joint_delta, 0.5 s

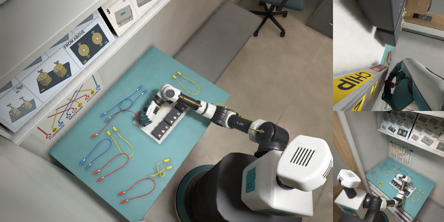R joints 30 29 82 85 -74 -132, 612 -258 50, 84 27 -47, -31 95 -1, 0, tips 19 36 106, 18 58 108, 7 45 63, -10 43 56, -22 41 51. Torso joints 339. Base. Camera 421 206 1272, 4 -41 -91, -98 -20 5

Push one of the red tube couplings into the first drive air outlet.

R489506507503505499499t504521485i505478485m500500500r500499500l500500500 B500500500
